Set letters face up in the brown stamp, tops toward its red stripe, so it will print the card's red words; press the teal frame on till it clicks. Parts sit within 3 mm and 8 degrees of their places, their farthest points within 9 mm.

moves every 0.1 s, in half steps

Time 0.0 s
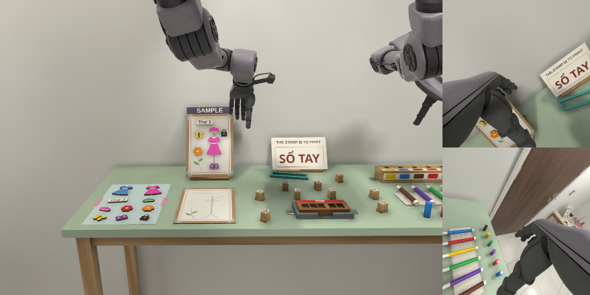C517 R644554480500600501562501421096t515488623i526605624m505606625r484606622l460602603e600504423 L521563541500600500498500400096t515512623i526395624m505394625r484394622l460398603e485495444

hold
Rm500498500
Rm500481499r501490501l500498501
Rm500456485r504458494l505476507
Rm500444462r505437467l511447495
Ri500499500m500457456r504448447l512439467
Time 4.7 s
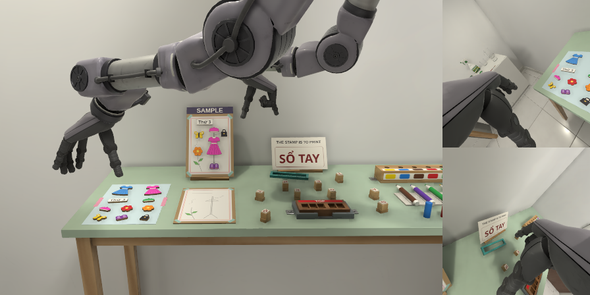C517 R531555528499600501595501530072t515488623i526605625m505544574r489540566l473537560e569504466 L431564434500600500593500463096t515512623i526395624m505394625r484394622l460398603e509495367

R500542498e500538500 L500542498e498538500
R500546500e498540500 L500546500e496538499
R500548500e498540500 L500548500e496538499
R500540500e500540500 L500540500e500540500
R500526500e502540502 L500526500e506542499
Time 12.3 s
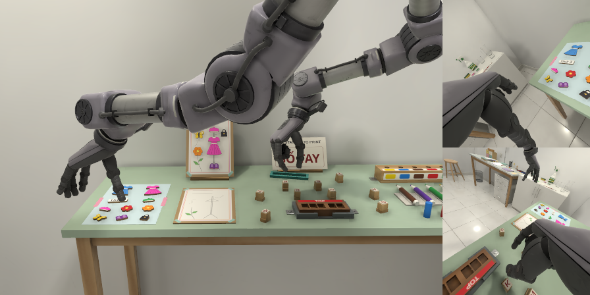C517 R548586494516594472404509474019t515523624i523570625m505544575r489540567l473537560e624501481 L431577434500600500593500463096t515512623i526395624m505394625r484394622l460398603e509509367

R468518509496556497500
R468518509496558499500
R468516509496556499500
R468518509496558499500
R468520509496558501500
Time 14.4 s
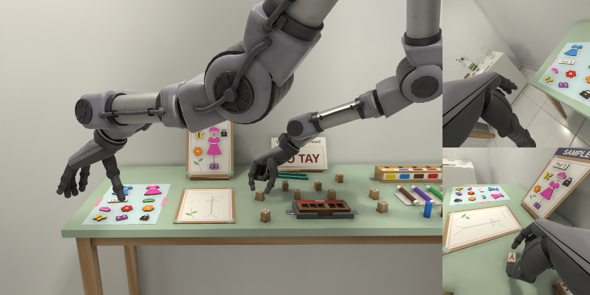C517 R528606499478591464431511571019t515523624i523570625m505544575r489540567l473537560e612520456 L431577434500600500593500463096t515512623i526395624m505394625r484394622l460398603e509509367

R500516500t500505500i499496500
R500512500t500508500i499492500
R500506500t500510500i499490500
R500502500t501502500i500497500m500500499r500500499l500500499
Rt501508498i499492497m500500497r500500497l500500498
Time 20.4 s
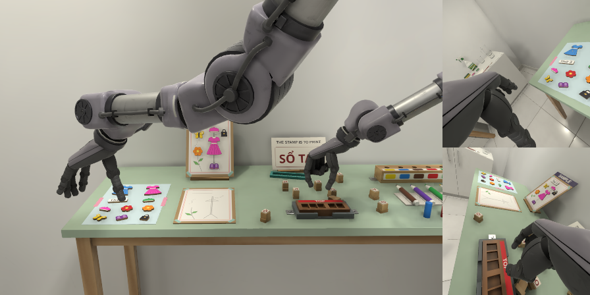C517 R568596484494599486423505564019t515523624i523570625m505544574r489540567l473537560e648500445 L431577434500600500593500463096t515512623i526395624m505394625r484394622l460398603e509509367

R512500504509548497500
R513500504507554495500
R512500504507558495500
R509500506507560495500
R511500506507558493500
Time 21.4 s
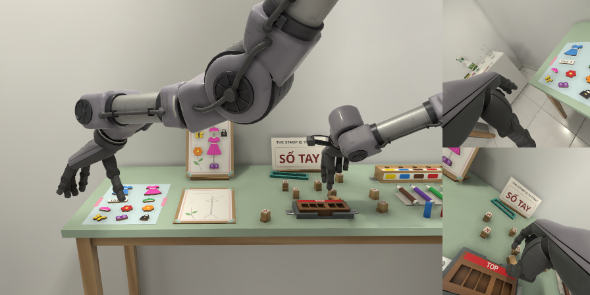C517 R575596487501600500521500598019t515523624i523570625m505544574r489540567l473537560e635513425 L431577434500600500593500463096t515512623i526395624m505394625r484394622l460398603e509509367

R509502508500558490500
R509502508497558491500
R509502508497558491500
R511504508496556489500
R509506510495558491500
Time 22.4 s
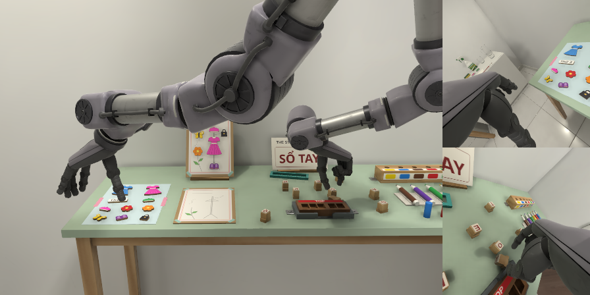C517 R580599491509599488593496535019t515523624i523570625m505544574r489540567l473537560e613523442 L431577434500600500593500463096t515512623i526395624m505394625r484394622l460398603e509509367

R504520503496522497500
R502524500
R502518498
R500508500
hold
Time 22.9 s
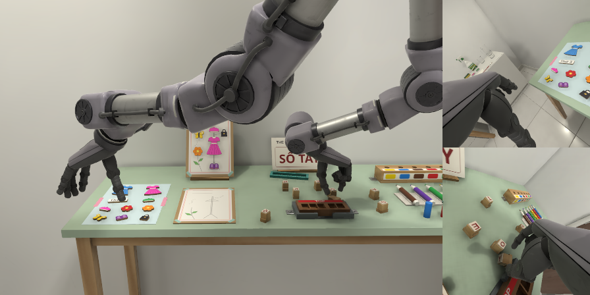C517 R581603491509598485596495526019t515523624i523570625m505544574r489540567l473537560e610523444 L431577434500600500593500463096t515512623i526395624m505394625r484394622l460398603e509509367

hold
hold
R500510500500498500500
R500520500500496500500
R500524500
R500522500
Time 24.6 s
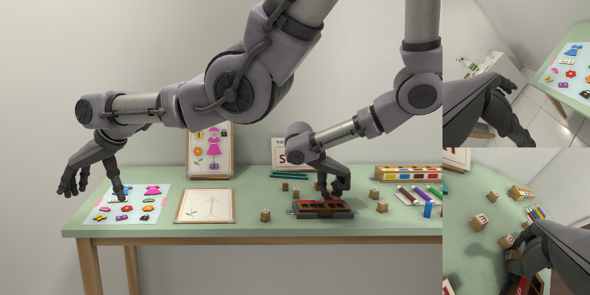C517 R581610491509599486596495528009t515530625i522562626m505544574r489540567l473537560e606524443 L431577434500600500593500463096t515512623i526395624m505394625r484394622l460398603e509509367

Rt501508498i500494498m500500499r500500498l500500499
Rt502516495i499486495m500500497r500500497l500500497
Rt502520493i498481492
Rt502518494m500500497r500500497
Rt503518494i498481492m500500497r500500497l500500498
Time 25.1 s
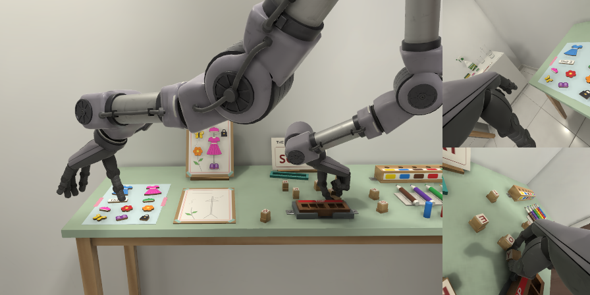C517 R581610491509599486596495528005t513532623i522562625m505544571r489541563l473537557e606524443 L431577434500600500593500463096t515512623i526395624m505394625r484394622l460398603e509509367

Rm500500497l500500498
Rm500500497r500500497l500500498
Rm500500497l500500498
hold
R500496498t505519494m500500497r500501497l500501498
R500478498
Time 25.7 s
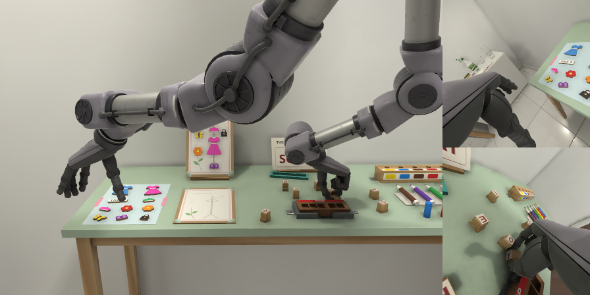C517 R581610491509599486596495528006t513532624i522561625m505544566r488541559l473538554e606524443 L431577434500600500593500463096t515512623i526395624m505394625r484394622l460398603e509509367

R504458501m500500497l500501498
R521444506m500501498r500501498
R545442509498502500500
R569466513m500501499r500501499l500501499
R578500517
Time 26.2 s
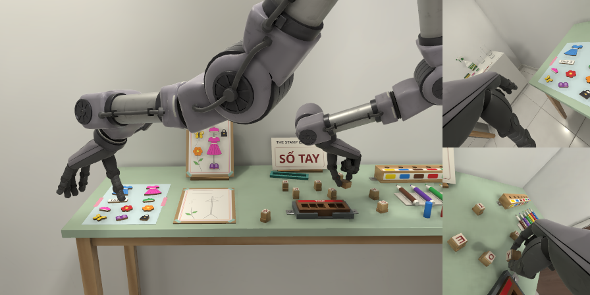C517 R590598493509598485596495527006t514532624i522561625m505545563r488542556l473539552e621519447 L431577434500600500593500463096t515512623i526395624m505394625r484394622l460398603e509509367

R557532511
R530548505500502500500
R508544501
R500532500
R500516500
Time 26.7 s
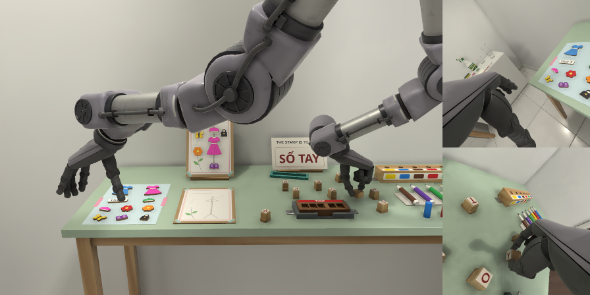C517 R598608495509598485596495526006t514532624i522561625m505545563r488543556l472539551e621518448 L431577434500600500593500463096t515512623i526395624m505394625r484394622l460398603e509509367

R500504500
hold
hold
R500500500
R500504500
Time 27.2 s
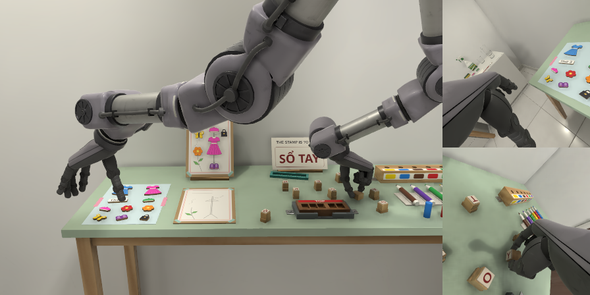C517 R599609495509598485596495526006t514532624i522561625m505545563r488543556l472539551e621519448 L431577434500600500593500463096t515512623i526395624m505394625r484394622l460398603e509509367

R500508500
R500510500
R500508500
R498506500
Rt506519494l500501500
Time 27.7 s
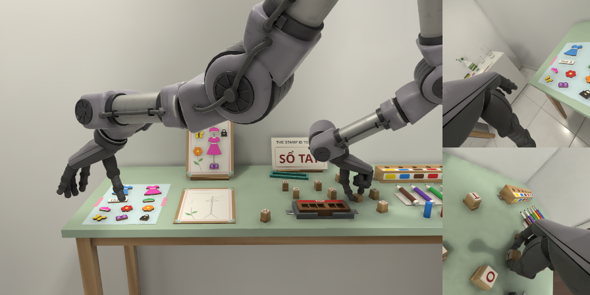C517 R598611494509598485596495526006t514532624i522561625m505545563r488543556l472539551e619519448 L431577434500600500593500463096t515512623i526395624m505394625r484394622l460398603e509509367

R500502500
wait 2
R500500500t503515496i499486495
Rt501505499i500495499
Rt500499500i500501500
R500500500
Rt500499500i500501500
hold
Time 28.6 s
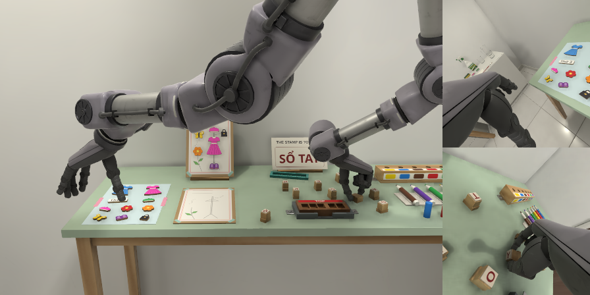C517 R598611495509598485596495526010t514530624i522563625m505545563r488543556l472540551e619519448 L431577434500600500593500463096t515512623i526395624m505394625r484394622l460398603e509509367

Rt500497500i500503500
Rt501492500i501507500m500499503r500499503l500499502
Rt501492500i501508500m500498507r500498506l500499504
Ri500505500m500498507r500497507l500499504
R500498500t500500499i500499500m500499507r500499506l500499505
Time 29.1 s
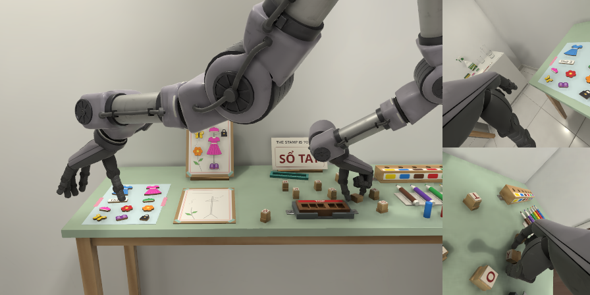C517 R598611495509598485596495526020t515522624i523571626m505543568r489540561l473539554e619519448 L431577434500600500593500463096t515512623i526395624m505394625r484394622l460398603e509509367

R500474500t500501500i500499500m500500505r500500505l500499504
R500446502498498500500r500500503l500499504
R499434504485496492500m500501502l500499502
R497438506469494481500
R496466512459490479500
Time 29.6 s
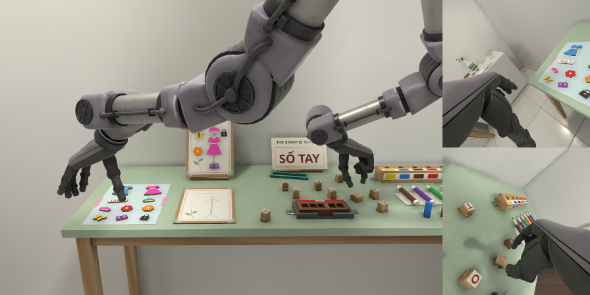C517 R599598495516595474595492530019t515523624i523570626m505544574r489540566l473538559e623516453 L431577434500600500593500463096t515512623i526395624m505394625r484394622l460398603e509509367

R498498514457486481500
R499520508466496482500
R494530499481510481500
R494530497490512484500
R496526497495508491500
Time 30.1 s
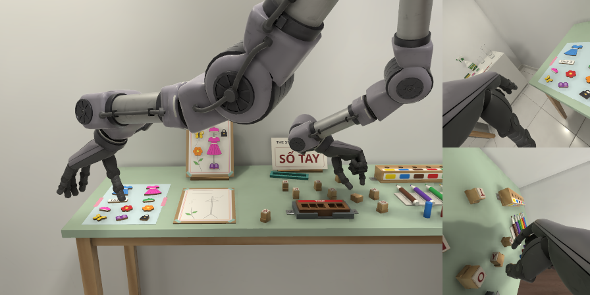C517 R598601495530581450594485532019t515523624i523570626m505544574r489540566l473538559e605521458 L431577434500600500593500463096t515512623i526395624m505394625r484394622l460398603e509509367

R500516500
hold
hold
hold
hold
R502510498
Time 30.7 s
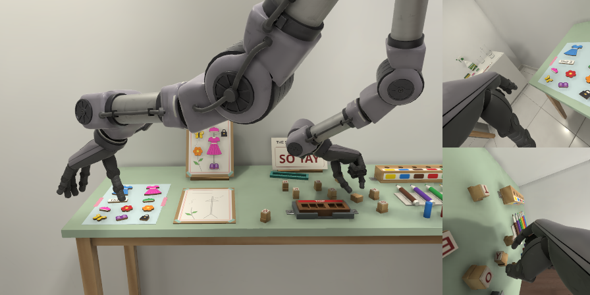C517 R598603495530581450594484531019t515523624i523570626m505544574r489540566l473538559e602522458 L431577434500600500593500463096t515512623i526395624m505394625r484394622l460398603e509509367

R505518497
R502522498502502500500
R500524500
R500522502500500500500
R500516500
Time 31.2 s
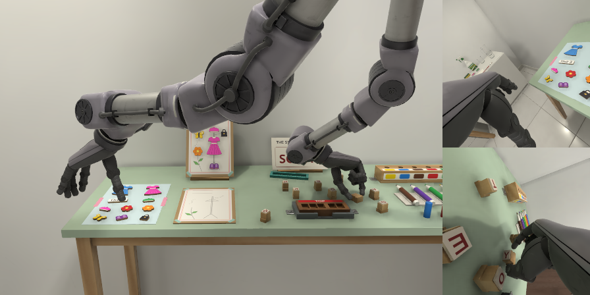C517 R599609495530581450594484530019t515523624i523570626m505544574r489540566l473538559e596522458 L431577434500600500593500463096t515512623i526395624m505394625r484394622l460398603e509509367

R500508500
hold
hold
Rt500502500i500499500
Rt500505500i499495500
Rt500509500i499492500
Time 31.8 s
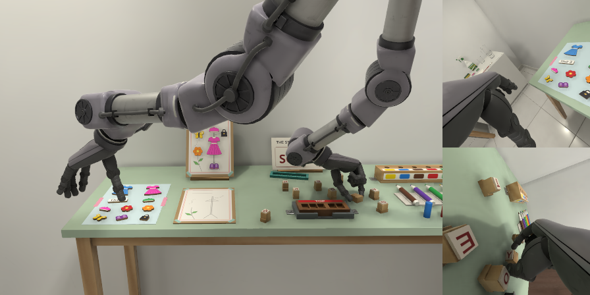C517 R598610495530581450594484530015t515526624i522567626m505544574r489540566l473538559e595523458 L431577434500600500593500463096t515512623i526395624m505394625r484394622l460398603e509509367

Rt500510500i499490500
Rt501505499i500495499
Rt501511497i499489496m500500497r500501498l500500498
Rt503518494i499483493r500500497
Rt502519494i498482493m500500497l500500497
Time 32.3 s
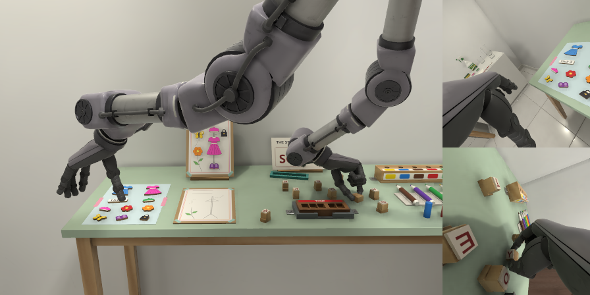C517 R599610495530581450594484530006t514532624i522562625m505544571r489540563l473538558e595523458 L431577434500600500593500463096t515512623i526395624m505394625r484394622l460398603e509509367

Rt503519493m500500497r500500497
Ri499482493m500500497r500500497l500500498
Rm500500497l500500498
Rt505518494m500500497r500500497l500500498
hold
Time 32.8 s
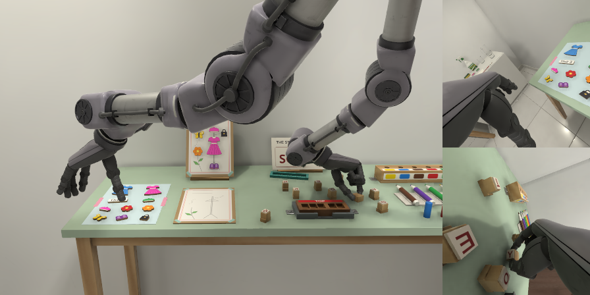C517 R599610495530581450594484530005t513533624i522562625m505544567r489540559l473538554e595523458 L431577434500600500593500463096t515512623i526395624m505394625r484394622l460398603e509509367

Ri498481493m500500497r500501497l500501498
hold
R500498500m500500497r500501498l500501498
R500482500502496500500
R500466500504488503500
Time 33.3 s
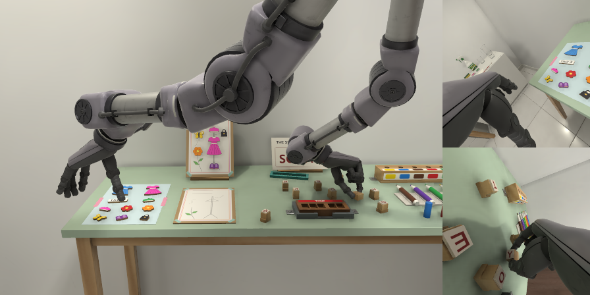C517 R598608495531582451593484533005t513533624i522562625m505544563r488541556l473539552e597522458 L431577434500600500593500463096t515512623i526395624m505394625r484394622l460398603e509509367

R502462498507474509500t505518494m500501499r500502499l500501499
R505468497510462516500
R505478497507454519500
R504486499504448523500
R504492503500446524500
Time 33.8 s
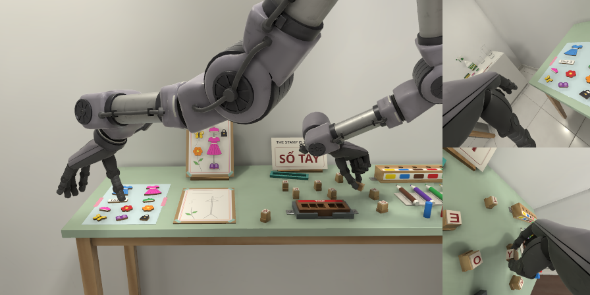C517 R599601495532590470574496567006t514532624i522562625m505545562r488543555l472540551e619519448 L431577434500600500593500463096t515512623i526395624m505394625r484394622l460398603e509509367

R503496505494448523500
R501496508491448521500
R499496508489446518500
R495498503485446516500
R494500501483446516500
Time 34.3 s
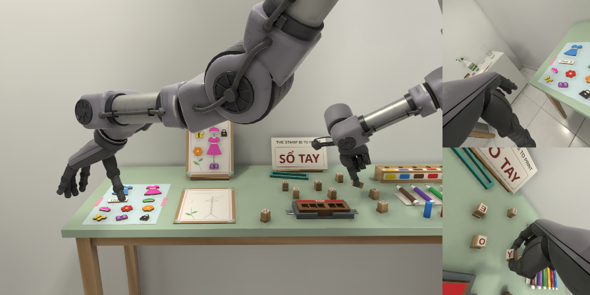C517 R599600497530592475531515594006t514532624i522562625m505545562r488543555l472540551e635511446 L431577434500600500593500463096t515512623i526395624m505394625r484394622l460398603e509509367

R494500501482448513500
R494498501482446511500
R490498496482446511500
R491498494480446509500
R489498494481446507500
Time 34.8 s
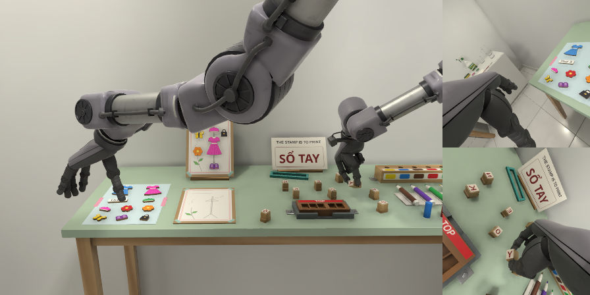C517 R597600496535590475480533592006t514532624i522562625m505545562r488543555l472540551e644503450 L431577434500600500593500463096t515512623i526395624m505394625r484394622l460398603e509509367

R489498494483446505500
R491498492483444505500
R491500492483446503500t506518494i498481492l500501500
R491500492486446502500
R491500490486444502500
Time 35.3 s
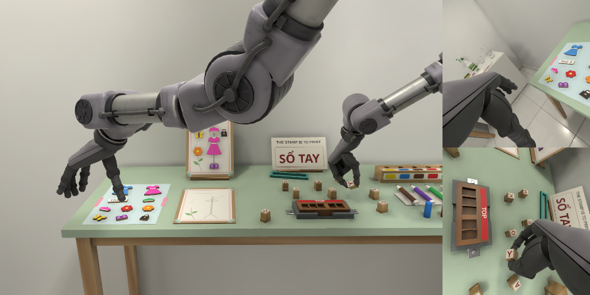C517 R594600494544588482436544563006t515532624i522562625m505545562r488543555l472540551e647498455 L431577434500600500593500463096t515512623i526395624m505394625r484394622l460398603e509509367

R493500491486444502500
R495500491488442500500
R495500491488444496500
R498502489489444494500
R499502492489444494500
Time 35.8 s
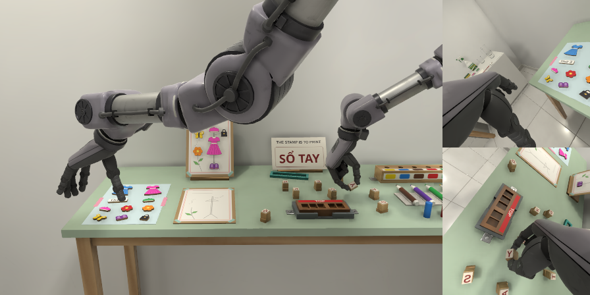C517 R593600492551586498416551516006t515532624i522562625m505545562r488543555l472540551e646497459 L431577434500600500593500463096t515512623i526395624m505394625r484394622l460398603e509509367

R502502490489442494500
R501502492489442492500
R501502492489444492500
R503500492487444490500
R507500493487444490500
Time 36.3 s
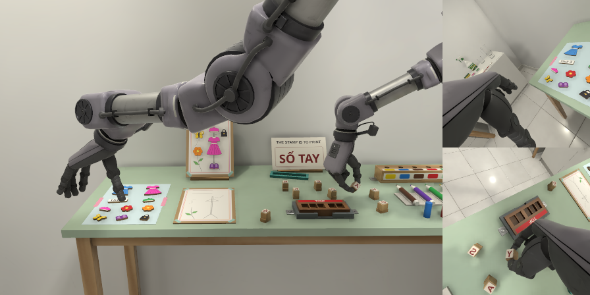C517 R594600491554583516423556470006t515532624i522562625m505545562r488543555l472540551e643499461 L431577434500600500593500463096t515512623i526395624m505394625r484394622l460398603e509509367

R507502495487444490500
R507502495488444488500
R507500497488444488500
R509500497488444488500
R510502500488444488500
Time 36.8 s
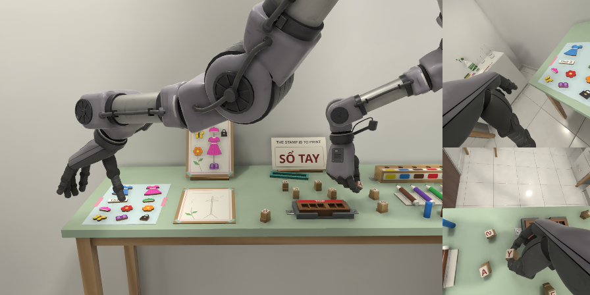C517 R596600491547580536461556427006t515532624i522562625m505545562r488543555l472540551e639504459 L431577434500600500593500463096t515512623i526395624m505394625r484394622l460398603e509509367

R510502500488444486500
R508500501486446484500t503518494
R508502503487448482500
R508502503489446482500
R508502501489446480500
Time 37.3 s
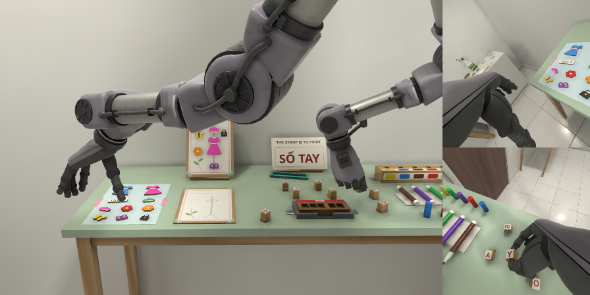C517 R598601492537579549512548413006t514532624i522561625m505545562r488543555l472540551e632511452 L431577434500600500593500463096t515512623i526395624m505394625r484394622l460398603e509509367

R508502501492446476500
R504502501494448475500
R502502498496448473500
R503502496499448471500
R501502496505450472500
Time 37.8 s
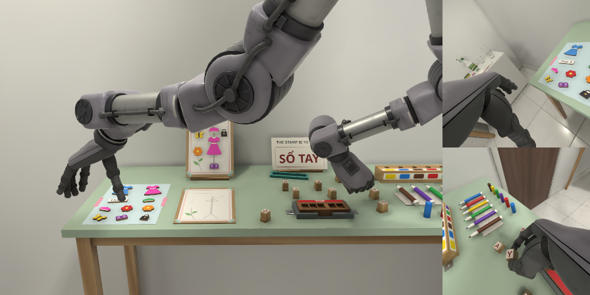C517 R599601492530574560557536427006t514532624i522561625m505545562r488543555l472540551e623519440 L431577434500600500593500463096t515512623i526395624m505394625r484394622l460398603e509509367

R501504496511450471500
R500506498514452474500
R498508498513454480500
R502516498512460486500
R505524497511468492500
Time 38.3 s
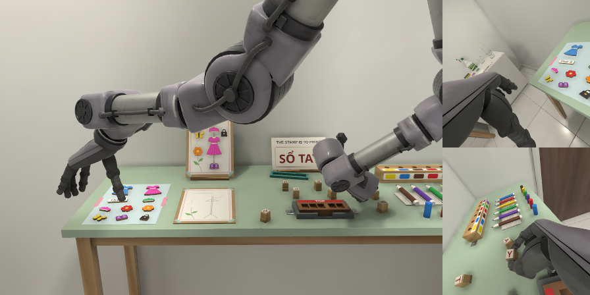C517 R599604492513561578590525465006t514532624i522561625m505545562r488543555l472540551e618522426 L431577434500600500593500463096t515512623i526395624m505394625r484394622l460398603e509509367

R502528498509478497500
R500526500506488501500
R500518500
hold
hold
hold
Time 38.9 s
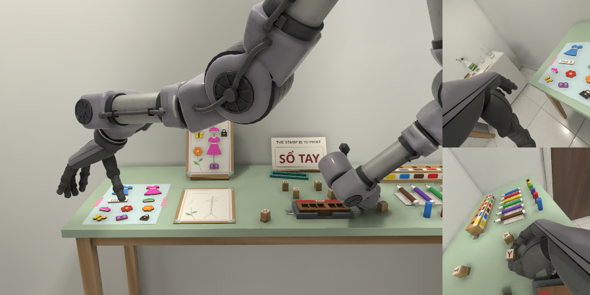C517 R599608492507558581593526473006t514532624i522561625m505545562r488543555l472540551e616522424 L431577434500600500593500463096t515512623i526395624m505394625r484394622l460398603e509509367

R500502500
R500506500
R500508500
R500508500
R500508500
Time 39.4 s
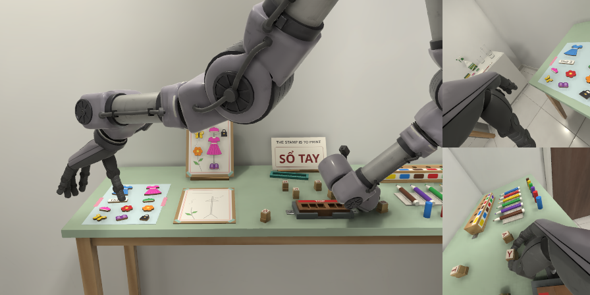C517 R599610492507558581593526473006t514532624i522561625m505545562r488543555l472540551e615522425 L431577434500600500593500463096t515512623i526395624m505394625r484394622l460398603e509509367

hold
R500500500
hold
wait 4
R500498500t503514496i499485495
Rt501505499i499495499
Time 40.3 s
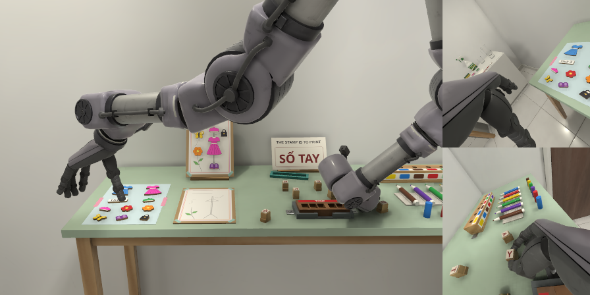C517 R599610492507559581593526473006t514532624i522561625m505545562r488543555l472540551e615522425 L431577434500600500593500463096t515512623i526395624m505394625r484394622l460398603e509509367

Rt500499500i500501500
hold
Rt500499500i500501500
hold
Rt500497500i500503500
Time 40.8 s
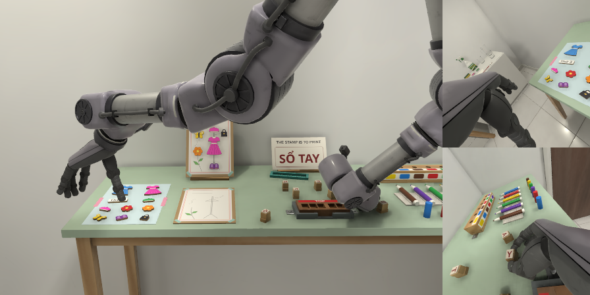C517 R599610492507558581593526473010t514530624i522564626m505545562r488543555l472540551e615522425 L431577434500600500593500463096t515512623i526395624m505394625r484394622l460398603e509509367

Rt501493500i501507500m500499503r500499503l500499502
Rt501492500m500499506r500497506l500499504
Rr500497506l500499504
Rm500500506r500498506l500500504
R500496500t500501500i500499500m500500506r500500505l500500504
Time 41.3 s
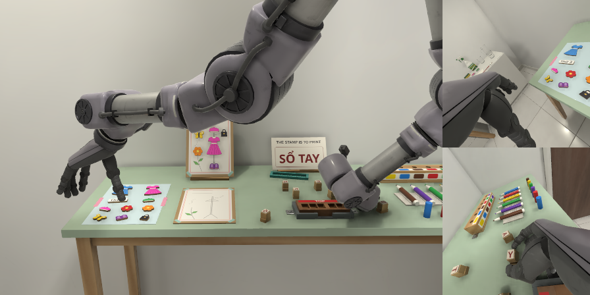C517 R599609492507559581593526473021t515522624i523571626m505544569r489540562l473539555e615522425 L431577434500600500593500463096t515512623i526395624m505394625r484394622l460398603e509509367

R500478498500502500500m500500505r500500504l501498505
R500458500500508500500
R498452502498526502500
R495458503493542505500m500500501
R493470505493552507500
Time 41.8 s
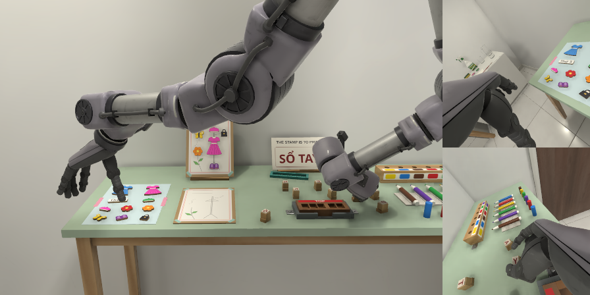C517 R599600491520561577586527456018t515523624i522570626m505544574r489540566l473537560e618522427 L431577434500600500593500463096t515512623i526395624m505394625r484394622l460398603e509509367

R495482505492556509500
R495488507492558511500
R496490512492556511500
R496492513492556513500
R496492513492558513500
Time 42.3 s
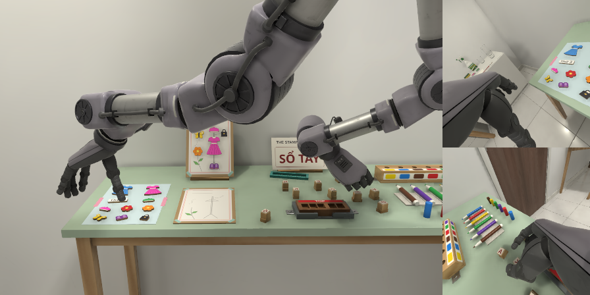C517 R599597492546569557554530421018t515523624i522570626m505544574r489540566l473537560e616521444 L431577434500600500593500463096t515512623i526395624m505394625r484394622l460398603e509509366

R498494514492558511500
R498496512490558511500
R501496508490558511500
R501496506490558511500
R501496504492560511500
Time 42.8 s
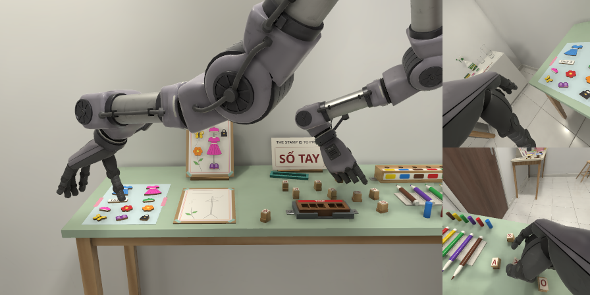C517 R599596493560578518497525403018t515523624i522570626m505544574r489540566l473537560e620513465 L431577434500600500593500463096t515512623i526395624m505394625r484394622l460398603e509509366

R501498504494558511500
R501498504494558511500
R503498505494560509500
R503498509499562508500
R505498507499560508500
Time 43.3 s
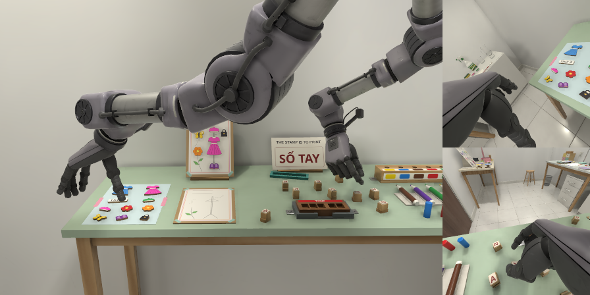C517 R599595493553583484446519418018t515523624i522570626m505544574r489540566l473537560e627501479 L431577434500600500593500463096t515512623i526395624m505394625r484394622l460398603e509509367

R505498507501560508500
R505500509501560506500
R505500509501558506500
R505502507503560507500
R507504507505560505500
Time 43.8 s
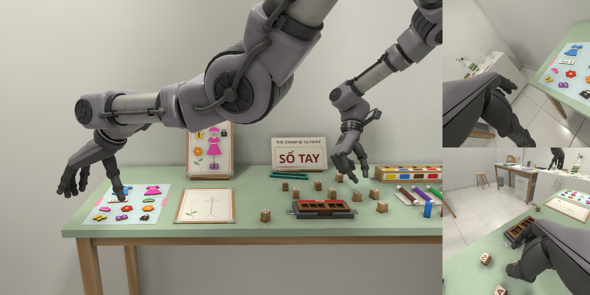C517 R599595494532586460410515459018t515523624i522570626m505544574r489540566l473537560e634488485 L431577434500600500593500463096t515512623i526395624m505394625r484394622l460398603e509509367

R507504507506558503500
R509504506504558503500
R510506504504556503500
R508510503506554501500
R506512503506548501500
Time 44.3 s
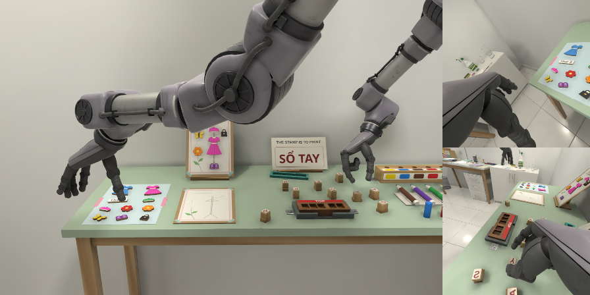C517 R600597495507588454402514513018t515523624i522570626m505544574r489540566l473537560e641481485 L431577434500600500593500463096t515512623i526395624m505394625r484394622l460398603e509509367

R504516499504540501500
R504520499504532501500
R503524496506520501500
R501522496506510501500
R500514500
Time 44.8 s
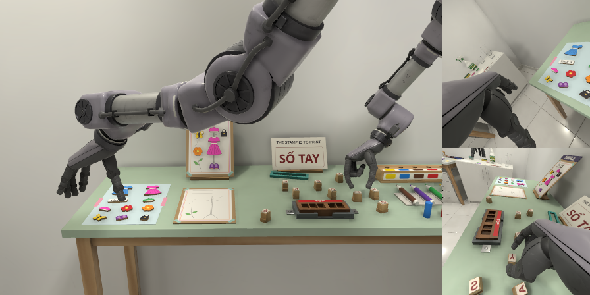C517 R601602495495590458408512538018t515523624i522570626m505544574r489540566l473537560e643483480 L431577434500600500593500463096t515512623i526395624m505394625r484394622l460398603e509509367

hold
hold
hold
R500500498
hold
hold
